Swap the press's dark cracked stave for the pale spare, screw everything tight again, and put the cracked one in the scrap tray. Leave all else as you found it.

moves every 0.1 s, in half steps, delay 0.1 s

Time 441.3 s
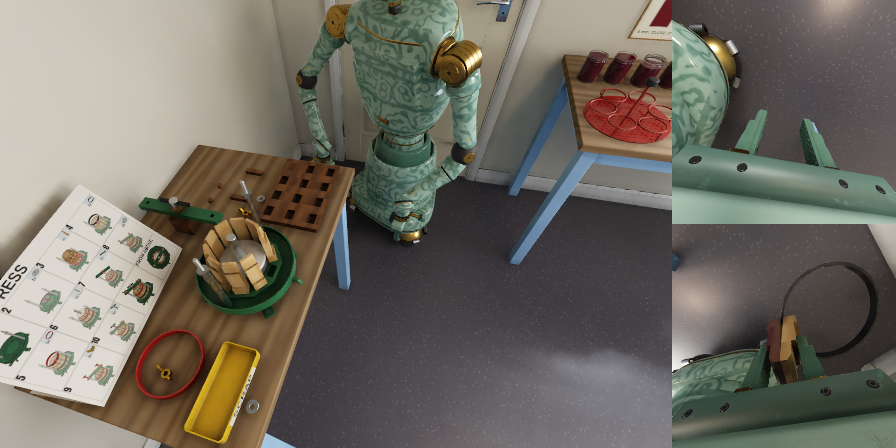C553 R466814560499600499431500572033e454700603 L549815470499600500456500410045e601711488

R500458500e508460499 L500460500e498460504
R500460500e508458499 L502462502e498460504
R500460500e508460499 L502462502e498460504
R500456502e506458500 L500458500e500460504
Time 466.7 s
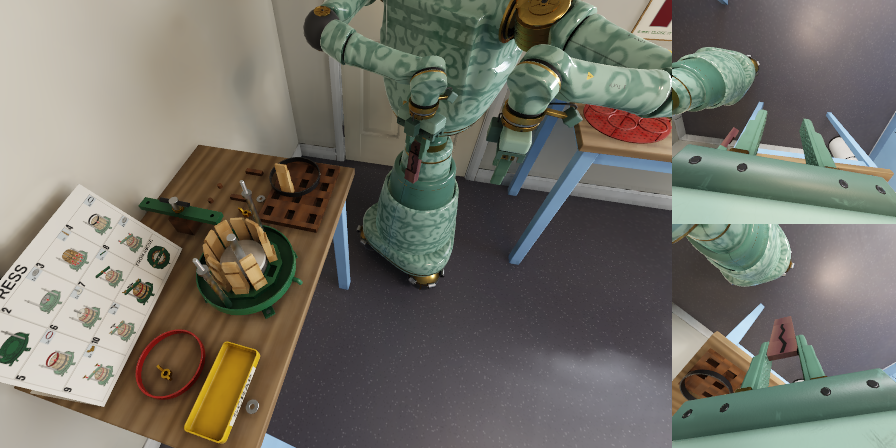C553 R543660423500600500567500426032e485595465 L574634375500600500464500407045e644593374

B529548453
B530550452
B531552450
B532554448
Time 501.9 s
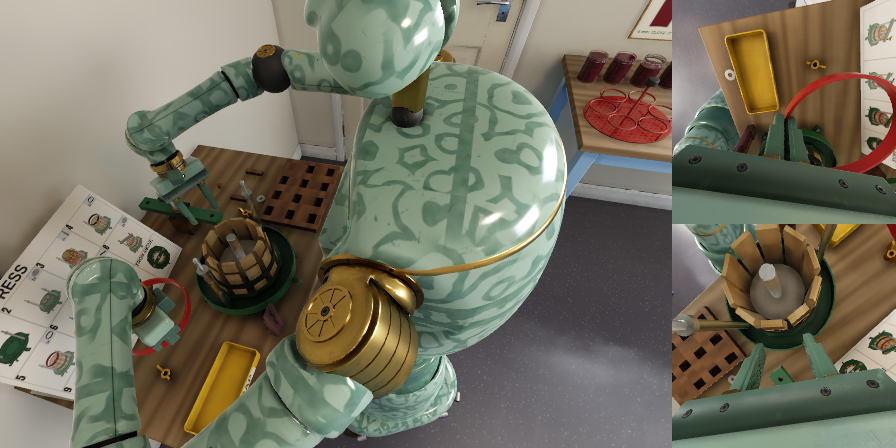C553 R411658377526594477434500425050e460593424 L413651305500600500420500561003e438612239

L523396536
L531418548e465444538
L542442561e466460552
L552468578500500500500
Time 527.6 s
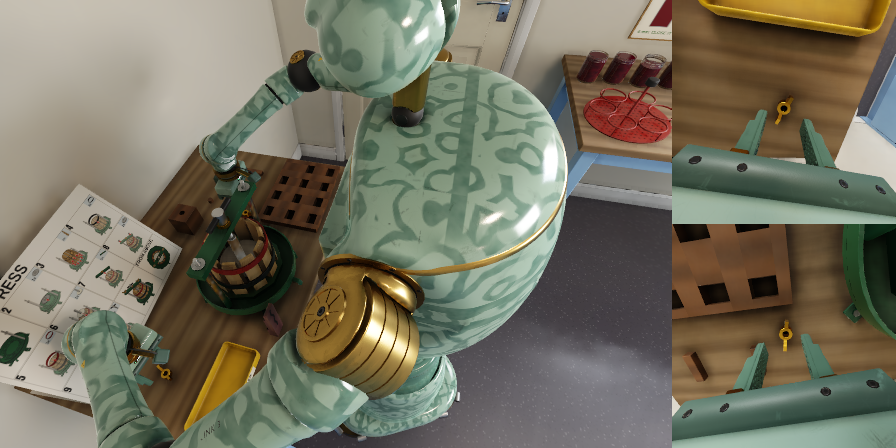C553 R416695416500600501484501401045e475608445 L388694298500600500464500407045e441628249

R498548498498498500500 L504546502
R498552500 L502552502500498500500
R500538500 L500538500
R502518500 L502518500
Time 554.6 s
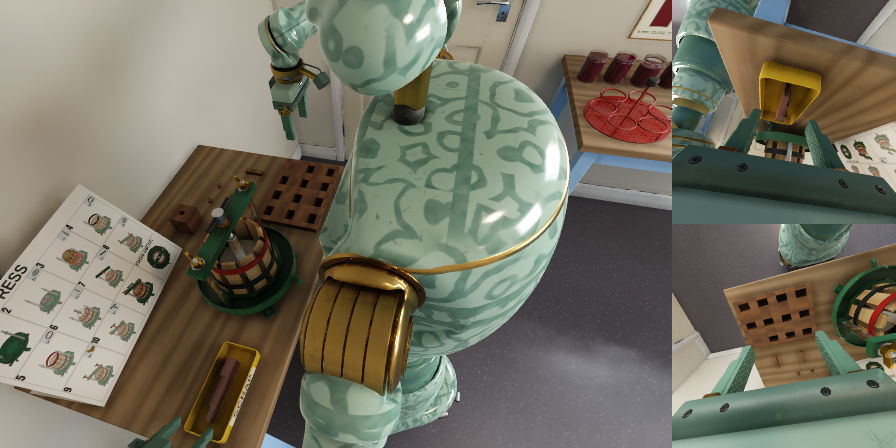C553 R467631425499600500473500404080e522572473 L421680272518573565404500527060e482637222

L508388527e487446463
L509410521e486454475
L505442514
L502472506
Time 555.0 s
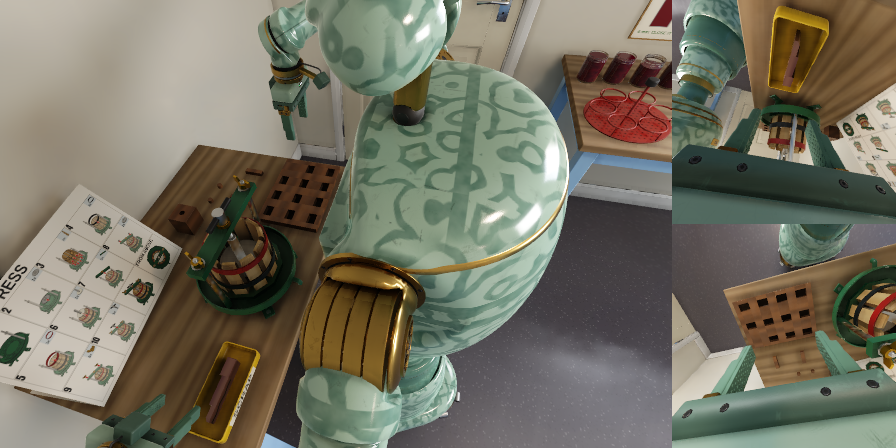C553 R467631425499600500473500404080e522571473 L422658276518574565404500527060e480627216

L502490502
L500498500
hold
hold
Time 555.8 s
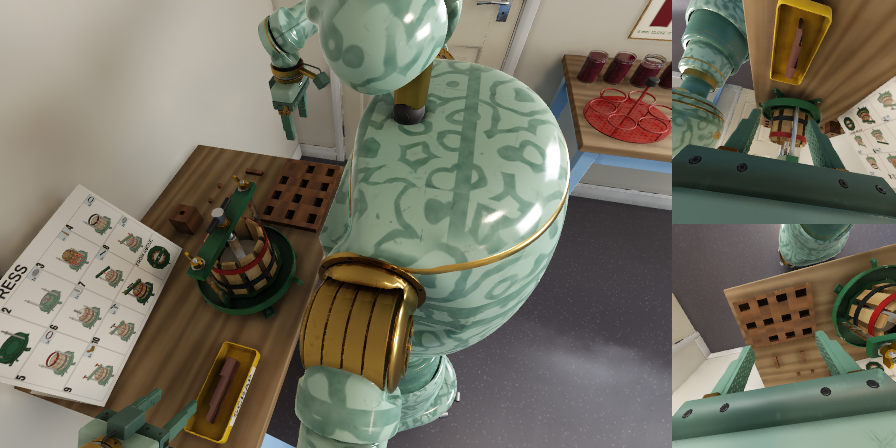C553 R467631425499600500473500404080e522572473 L422656277518573566404500527060e480626216

hold
hold
hold
hold
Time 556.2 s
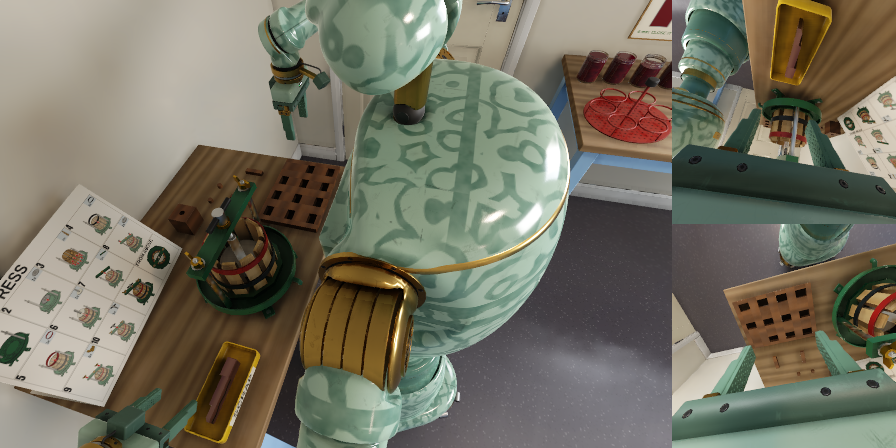C553 R467631425499600500473500404080e522572473 L422656277518573566404500527060e480626216

done
